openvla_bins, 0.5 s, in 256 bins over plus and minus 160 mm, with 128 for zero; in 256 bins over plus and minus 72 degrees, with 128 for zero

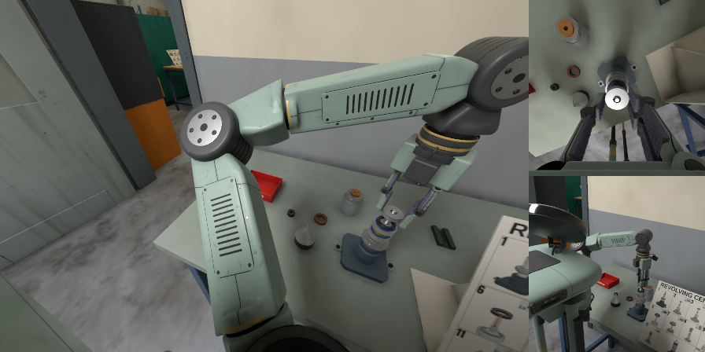R 271 68 364, 0 78 63, 64 48 -60, 36. Base. Camera 481, 0 -78 -62

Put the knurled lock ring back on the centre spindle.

128 138 136 128 128 128 52 128 128 128
